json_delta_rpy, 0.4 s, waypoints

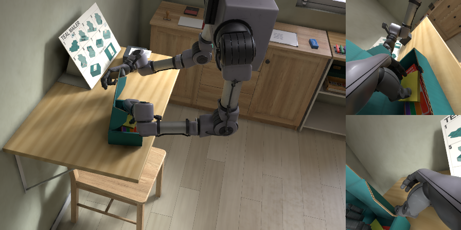R 467 -144 1101, 2 92 -38, 99 4 14, 48, tips 15 17 125, 23 80 125, 5 80 125, -11 40 66, -27 38 59. L 376 -1 1049, 28 -19 -94, -18 95 -25, 31, tips 15 -24 124, 23 -70 125, 5 -70 125, -11 -41 66, -27 -38 59. Base. Camera 306 1209 2133, -7 -75 -66, -100 1 10

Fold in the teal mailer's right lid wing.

{"right": {"position": {"x": -22.2, "y": 16.0, "z": 6.8}, "rotation": {"roll": 0.0, "pitch": 0.2, "yaw": 0.3}, "grip": 0.58, "thumb": {"thumb_x": 1.2, "thumb_y": -7.6, "thumb_z": -0.3}, "index": {"index_x": 0.2, "index_y": 0.2, "index_z": 0.0}, "ring": {"ring_x": -0.2, "ring_y": 0.6, "ring_z": -0.2}, "little": {"little_x": -0.3, "little_y": 0.0, "little_z": -0.7}}, "left": {"position": {"x": -3.8, "y": 1.2, "z": -8.6}, "rotation": {"roll": -0.5, "pitch": 0.6, "yaw": 0.1}, "grip": 0.47, "thumb": {"thumb_x": 2.9, "thumb_y": 13.9, "thumb_z": 1.8}, "index": {"index_x": 0.2, "index_y": -0.7, "index_z": -0.7}, "middle": {"middle_x": 0.0, "middle_y": -0.1, "middle_z": -0.7}, "ring": {"ring_x": -0.2, "ring_y": -0.1, "ring_z": -0.6}, "little": {"little_x": 0.0, "little_y": -0.1, "little_z": 0.1}}, "base": {"forward": -0.4, "left": -0.2, "turn_left": 0.0}}
